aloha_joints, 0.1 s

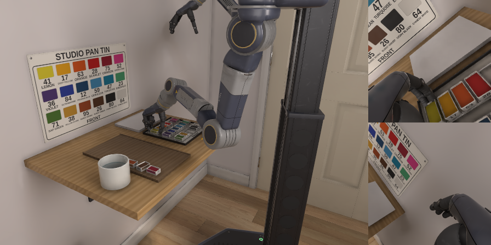R joints 92 88 -45 111 93 -98 18, 366 -383 409, 0 0 -100, 100 0 0, 96, tips 15 -12 123, 21 106 124, 4 106 125, -13 107 122, -28 104 102. L joints -23 16 -25 87 -11 -68 30, 437 -87 25, 2 -1 -100, -93 35 -2, 34, tips 15 -22 124, 23 -71 125, 6 -71 125, -10 -42 56, -22 -41 51. Torso joints 674. Base. Camera 117 965 495, 17 -91 -37, -98 -18 0
[-0.409, 0.278, -0.440, 1.521, -0.201, -1.183, 0.527, 0.35, 0.015, -0.022, 0.124, 0.023, -0.071, 0.125, 0.006, -0.071, 0.125, -0.010, -0.042, 0.056, -0.022, -0.041, 0.051, 1.610, 1.534, -0.781, 1.939, 1.619, -1.709, 0.319, 1.00, 0.015, -0.012, 0.123, 0.021, 0.106, 0.124, 0.004, 0.106, 0.125, -0.013, 0.107, 0.122, -0.028, 0.104, 0.102, 0.674, 0.000, 0.000, 0.000]

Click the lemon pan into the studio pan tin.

[-0.409, 0.274, -0.440, 1.495, -0.204, -1.158, 0.534, 0.20, 0.018, -0.050, 0.115, 0.022, -0.056, 0.122, 0.006, -0.058, 0.121, -0.010, -0.042, 0.057, -0.021, -0.041, 0.051, 1.607, 1.534, -0.784, 1.936, 1.616, -1.707, 0.317, 1.00, 0.015, -0.012, 0.123, 0.021, 0.106, 0.124, 0.004, 0.106, 0.125, -0.013, 0.107, 0.122, -0.028, 0.104, 0.102, 0.674, 0.000, 0.000, 0.000]
